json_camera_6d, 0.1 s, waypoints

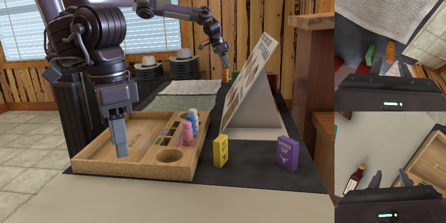R -89 60 493, 9 94 33, -33 -28 90, 49. L 307 -239 1375, 42 85 32, -8 -32 95, 45. Base. Camera 341, -9 -94 -33
{"right": {"position": [-0.089, 0.060, 0.493], "rotation": [-0.938, 0.191, -0.289, -0.335, -0.281, 0.899], "gripper": 0.049}, "left": {"position": [0.307, -0.239, 1.375], "rotation": [-0.902, 0.427, 0.067, -0.079, -0.316, 0.946], "gripper": 0.045}, "base": [0.000, 0.000, 0.000]}

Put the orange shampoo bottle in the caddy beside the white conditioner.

{"right": {"position": [-0.090, 0.060, 0.493], "rotation": [-0.938, 0.192, -0.289, -0.335, -0.282, 0.899], "gripper": 0.049}, "left": {"position": [0.309, -0.220, 1.380], "rotation": [-0.902, 0.427, 0.067, -0.079, -0.316, 0.945], "gripper": 0.045}, "base": [0.000, 0.000, 0.000]}
